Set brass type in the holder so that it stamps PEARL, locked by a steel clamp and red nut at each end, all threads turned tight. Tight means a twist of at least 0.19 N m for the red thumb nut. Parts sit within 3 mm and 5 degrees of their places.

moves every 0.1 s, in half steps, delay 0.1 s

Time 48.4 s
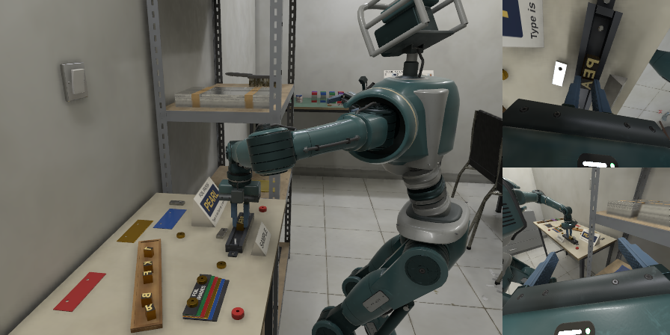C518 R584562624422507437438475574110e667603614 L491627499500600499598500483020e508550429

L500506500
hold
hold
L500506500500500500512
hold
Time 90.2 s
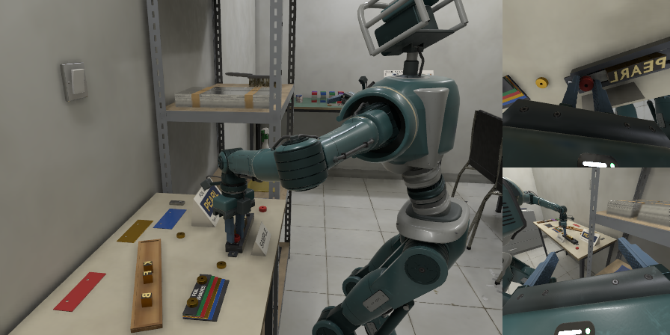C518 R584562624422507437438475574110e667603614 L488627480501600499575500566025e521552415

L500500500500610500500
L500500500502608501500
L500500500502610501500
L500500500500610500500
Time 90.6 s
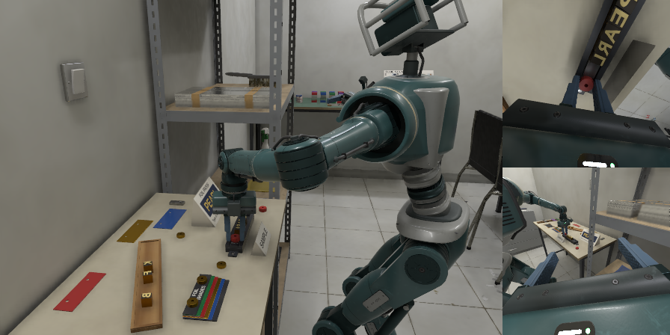C518 R584562624422507437438475574110e667603614 L488627480501600500599499489025e521552415

L500500500500608500500
L500500500500608500500
L500500500500610500500
L500500500500610500500
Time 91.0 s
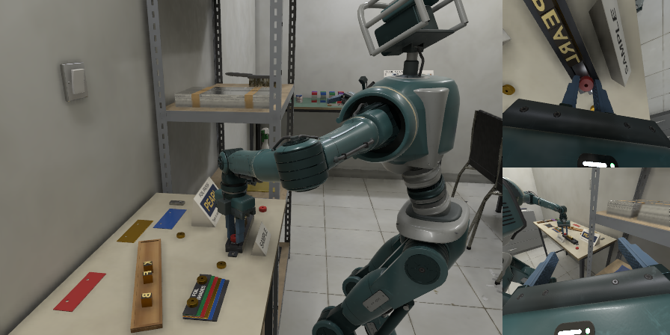C518 R584562624422507437438475574110e667603614 L488627480501600499559499419025e521553415

L500500500500610500500
L500500500500608500500
L500500500500608500500e498494499
L500500500500610500500
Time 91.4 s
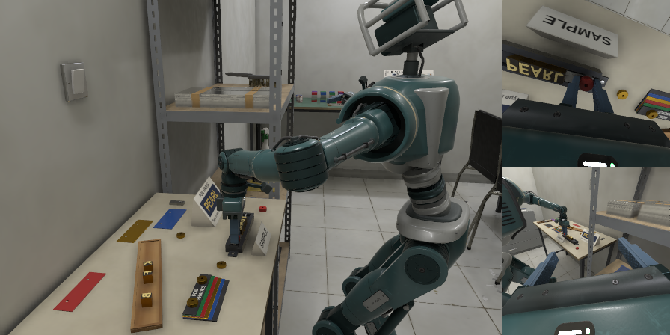C518 R584562624422507437438475574110e667603614 L488627480501600499480499402025e521553415

L500500500500610500500
L500500500500584500500
L500500500500540500500
hold
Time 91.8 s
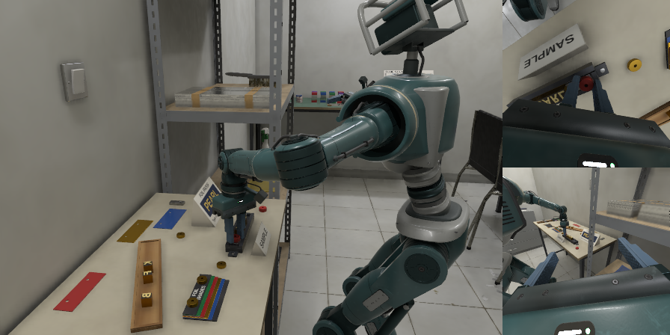C518 R584562624422507437438475574110e667603613 L488627480501600499422500437025e520552415

hold
L500500500500500500510
L500500500500500500509
hold
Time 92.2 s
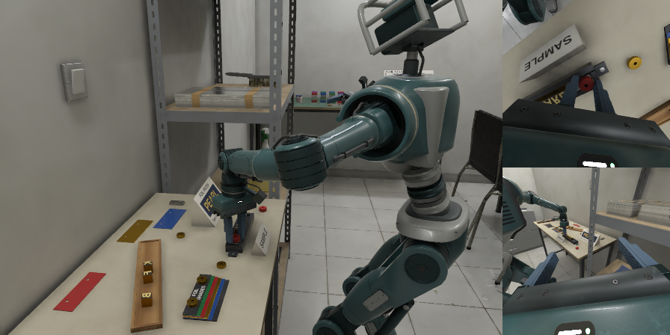C518 R584562624422507437438475574110e667603613 L488627480501600499421500439033e520552415

hold
L500500500500492500500
L500500500500454500500
L500500500500412500500
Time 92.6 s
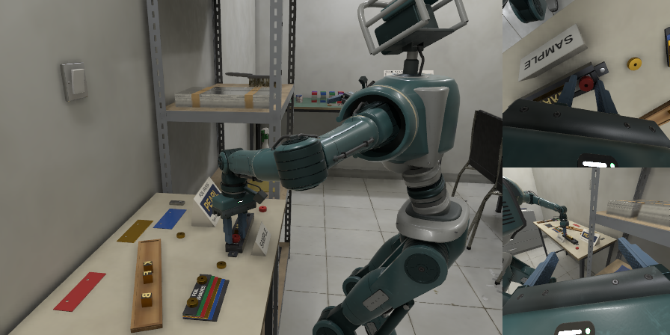C518 R584562624422507437438475574110e667603613 L488627480501600499426500433034e520552415

L500500500500394500500
L500500500500390500500
L500500500500390500500
L500500500500392500500
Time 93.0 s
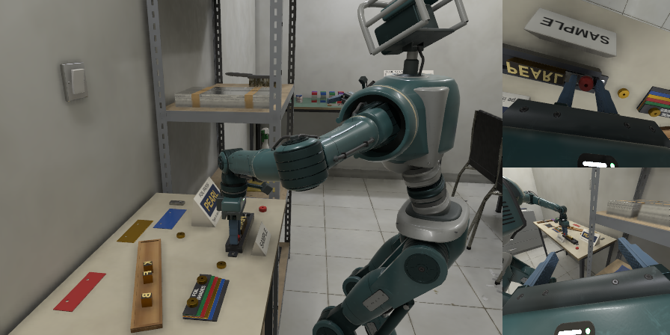C518 R584562624422507437438475574110e667603613 L488627480501600499496499400034e521552415

L500500500500392500500
L500500500500390500500
L500500500500392500500
L500500500500392500500
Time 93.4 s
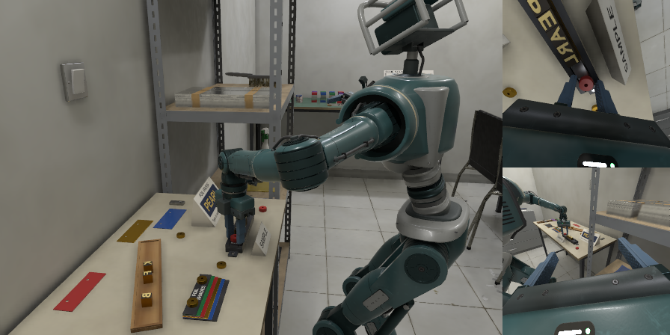C518 R584562624422507437438475574110e667603613 L488627480501600499571499430034e521553415

L500500500500390500500
L500500500500390500500
L500500500500390500500
L500500500500390500500
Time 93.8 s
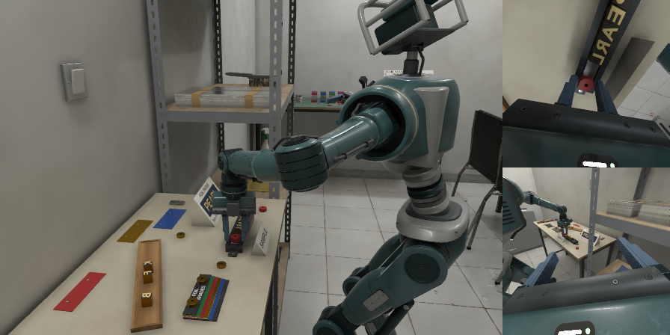C518 R584562624422507437438475574110e667603613 L488627480501600500600499506034e521553415

L500500500500392500500
L500500500500390500500
L500500500500390500500
L500500500500390500500
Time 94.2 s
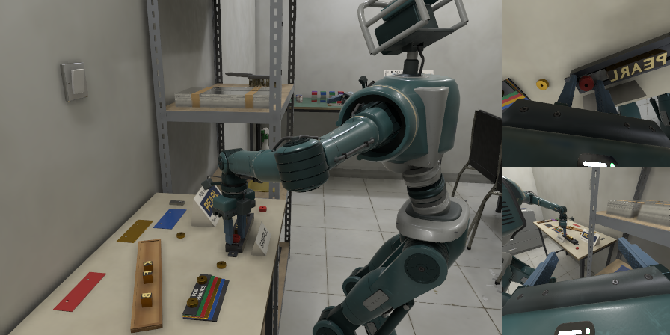C518 R584562624422507437438475574110e667603613 L488627480501600500562500578034e521553415

L500500500500392500500
L500500500498392499500
L500500500498392499500
L500500500500390500500
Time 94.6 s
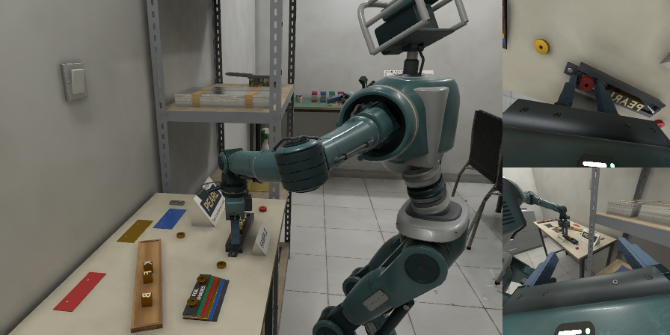C518 R584562624422507437438475574110e667603613 L488627480501600499484501599034e521553415

L500500500500392500500
L500500500500400500500
L500500500500438500500
L500500500500478500500e497494500
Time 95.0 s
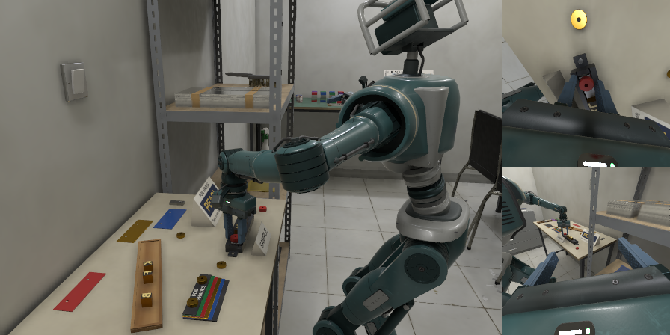C518 R584562624422507437438475574110e667603613 L488627480501600500420501560034e521553415

hold
hold
hold
L500500500500500500479
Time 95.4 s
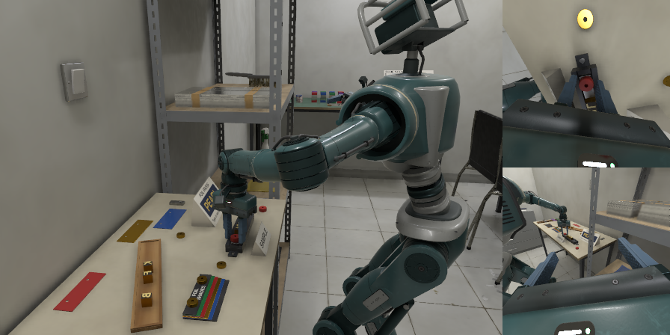C518 R584562624422507437438475574110e667602613 L488627480501600499418501557034e521552415

hold
hold
hold
L500500500500508500500
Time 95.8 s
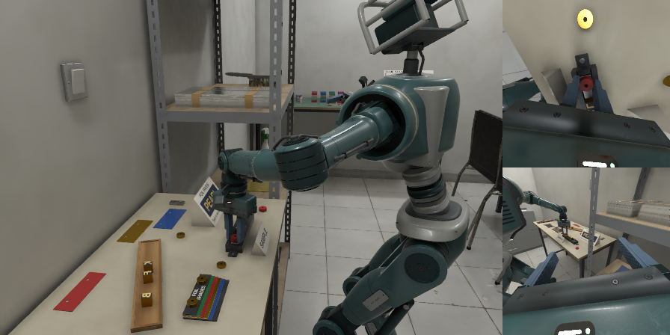C518 R584562624422507437438475574110e667602613 L488627480501600499418501557025e521552415

L500500500500546500500
L500500500500588500500
L500500500500606500500
L502500501500608500500
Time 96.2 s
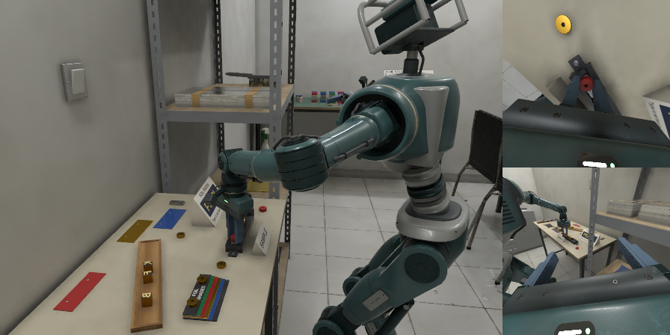C518 R584562624422507437438475574110e667602613 L488627480501600499451501587024e521553415

L500500500500608500500
L500500500500608500500
L500500500500608500500
L501500498500610500500
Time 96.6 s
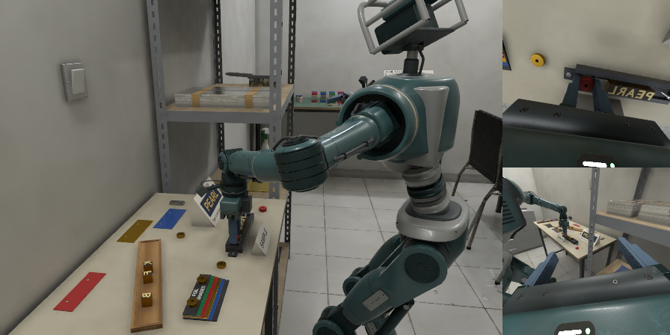C518 R584562624422507437438475574110e667602613 L488627480501600499532500595024e521553415

L501500498500610500500
L501500498500608500500
L501500498500610500500
L501500498500610500500
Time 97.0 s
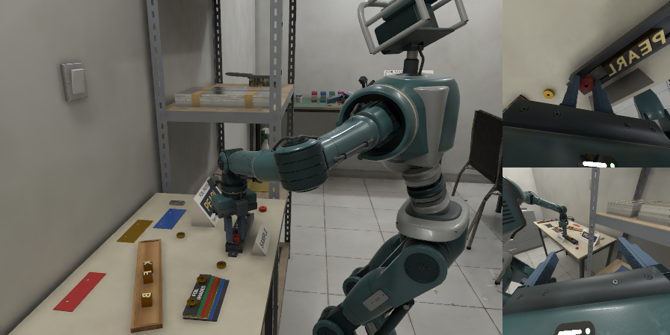C518 R584562624422507437438475574110e667602613 L488627480501600499591500540024e521553415

L501500498501608498500
L501500498501608498500
L501500498500610500500
L500500500500608500500
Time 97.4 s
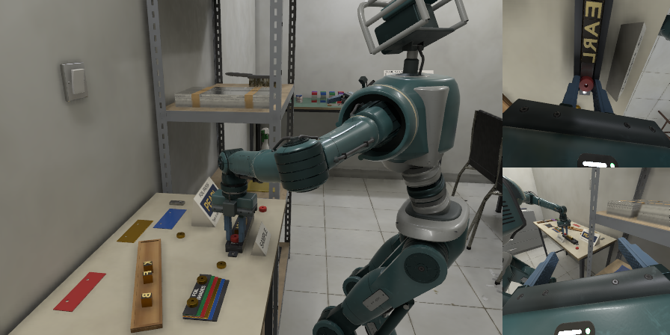C518 R584562624422507437438475574110e667602613 L488627480501600500591499460024e521553415

L498500499500612500500
L498500499500610500500
L498500499500608500500
L498500499500610500500
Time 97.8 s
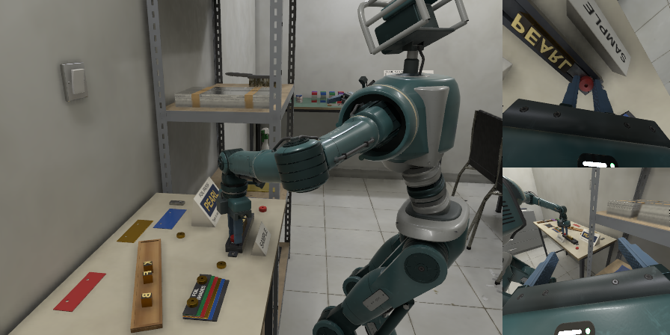C518 R584562624422507437438475574110e667602613 L488627480501600500531499405024e521553415

L500500500500608500500
Re502500501 L500500500500610500500e497492500
L500500500500610500500
L500500500500604500500
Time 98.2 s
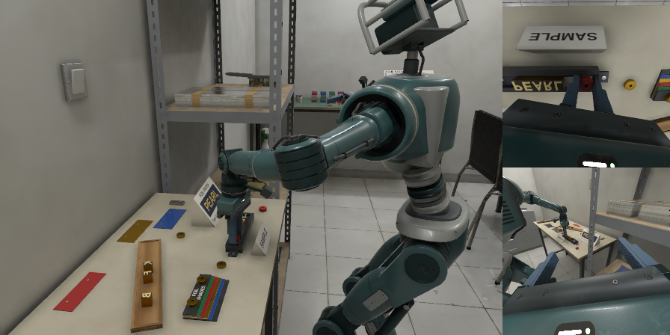C518 R584562624422507437438475574110e668602613 L488627480501600499451500413024e521552415

L500500500500564500500
hold
L500500500502504501500
hold
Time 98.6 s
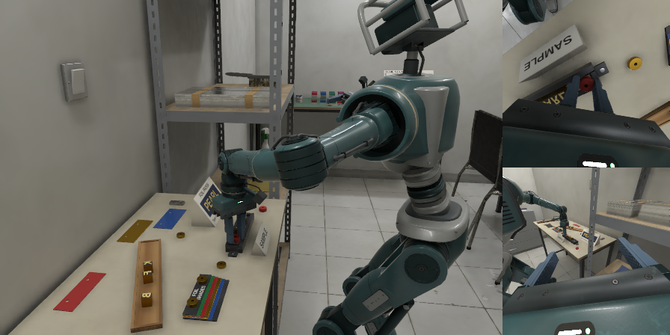C518 R584562624422507437438475574110e668602613 L488627480501600499421500438024e521552415

L500500500500500500500
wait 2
L500500500500500500510
L500500500500500500509
hold
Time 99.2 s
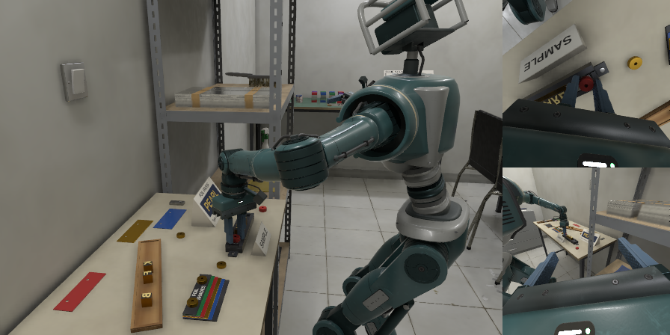C518 R584562624422507437438475574110e668602613 L488627480501600500421500439031e521552415

hold
L500500500500492500500
L500500500500452500500
L500500500500412500500
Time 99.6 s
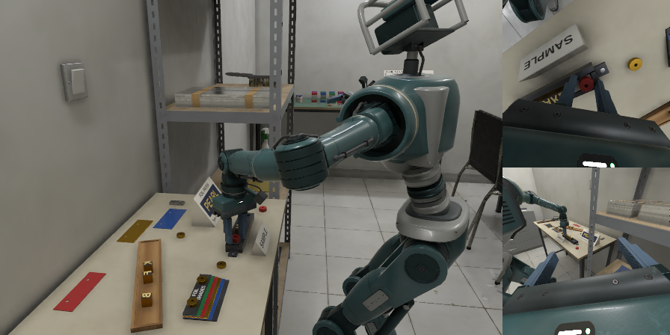C518 R584562624422507437438475574110e668602613 L488627480501600500426500433033e521552415

L500500500500396500500
L500500500500392500500
L500500500500390500500
L500500500501390498500
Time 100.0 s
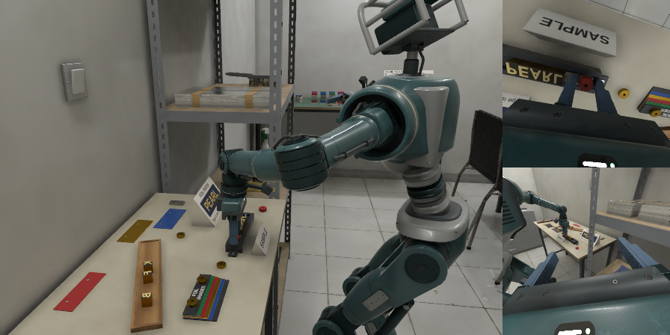C518 R584562624422507437438475574110e668602613 L488627480500600499496499400033e521552415

L500500500501392498500
L500500500498392499500
L500500500498390499500
L499500502500390500500
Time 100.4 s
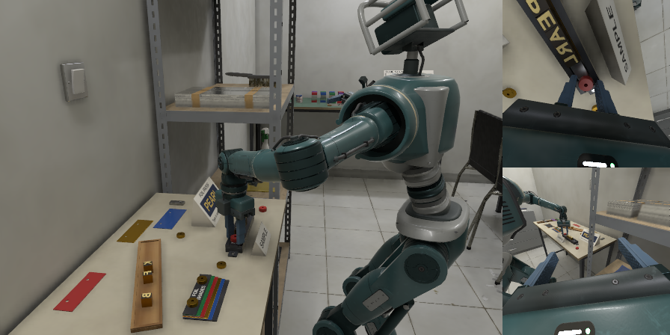C518 R584562624422507437438475574110e668602613 L488627480501600499571499430033e521553415

L500500500500390500500
L500500500500390500500
L500500500500392500500
L500500500500390500500
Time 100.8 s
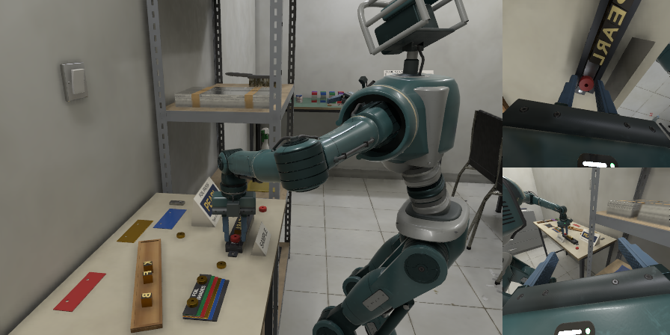C518 R584562624422507437438475574110e668602613 L488627480501600500600499506033e521553415

L500500500500392500500
L500500500500392500500
L500500500500390500500
L500500500498390499500
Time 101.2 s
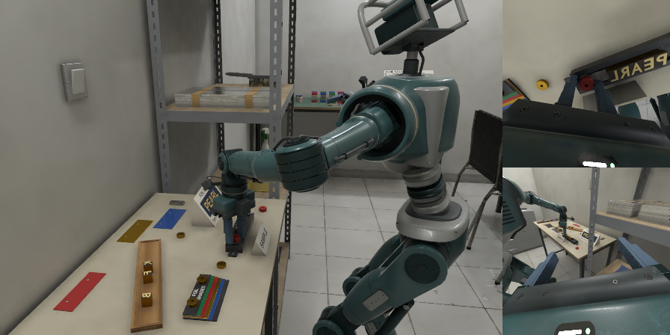C518 R584562624422507437438475574110e668602613 L488627480501600500562499578033e521553415

L500500500498392499500
L500500500500392500500
L500500500500392500500
L500500500500392500500
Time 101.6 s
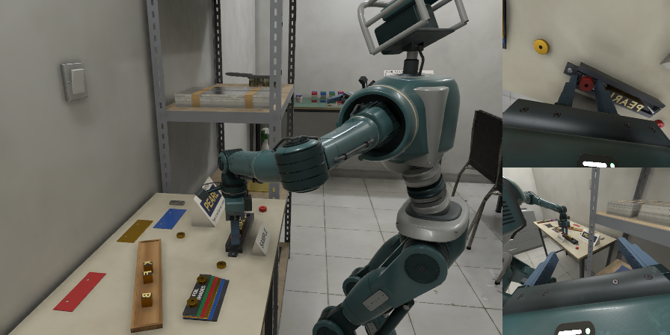C518 R584562624422507437438475574110e668602613 L488627480501600500484500599033e521553415

L500500500500392500500
L500500500500398500500
L500500500498436499500
L500500500498478499500
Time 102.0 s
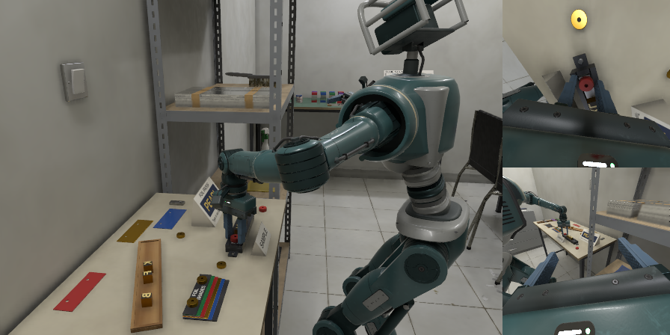C518 R584562624422507437438475574110e668602613 L488627480501600500420501560033e521553415

L500500500500496500500
hold
L502500501500502500480
hold
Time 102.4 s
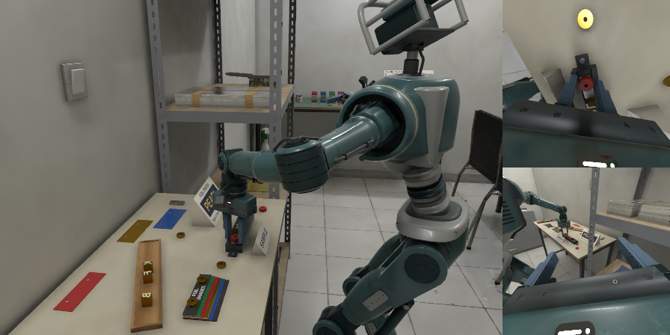C518 R584562624422507437438475574110e668602613 L488627480501600500418501557033e521553415

L500500500500500500500
hold
L500500500500508500500
L500500500500546500500
